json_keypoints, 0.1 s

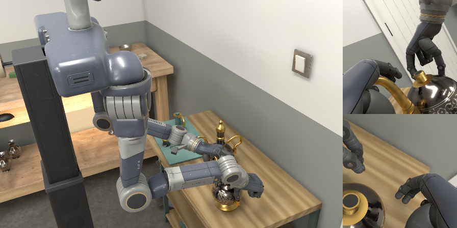R 470 -182 90, 0 21 -98, 100 1 0, 52, tips 14 15 124, 24 82 125, 6 82 125, -10 40 66, -21 39 59. L 452 -59 118, 27 -58 -77, -52 58 -63, 88, tips 15 5 124, 24 -98 125, 6 -98 125, -10 -40 66, -21 -39 60. Base. Camera -113 -956 969, 33 81 -49, 91 -40 -6
{"right": {"points": [469.9, -207.0, 207.5, 433.8, -182.6, 90.0, 506.2, -181.9, 90.2], "thumb": [13.8, 14.8, 123.7], "index": [23.8, 82.2, 125.5], "middle": [6.0, 82.3, 125.4], "ring": [-9.8, 40.0, 66.1], "little": [-21.0, 38.9, 59.5]}, "left": {"points": [419.9, 10.5, 209.7, 424.5, -28.1, 84.1, 480.5, -90.6, 151.4], "thumb": [15.1, 4.6, 124.3], "index": [23.6, -98.1, 125.4], "middle": [6.2, -97.9, 125.2], "ring": [-9.8, -40.1, 66.0], "little": [-21.1, -39.2, 59.5]}, "base": [0.0, 0.0, 0.000]}

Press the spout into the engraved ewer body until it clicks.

{"right": {"points": [470.0, -207.0, 199.6, 428.6, -182.4, 81.9, 512.7, -181.8, 82.5], "thumb": [19.1, 3.9, 124.6], "index": [23.9, 82.4, 125.5], "middle": [6.0, 81.9, 125.4], "ring": [-9.9, 40.1, 65.8], "little": [-20.7, 38.9, 59.4]}, "left": {"points": [414.6, 15.2, 203.2, 419.8, -27.7, 79.1, 474.9, -88.0, 148.5], "thumb": [15.1, 4.2, 123.9], "index": [23.7, -98.3, 125.2], "middle": [6.3, -98.1, 125.2], "ring": [-9.8, -40.0, 66.1], "little": [-21.0, -39.5, 60.0]}}
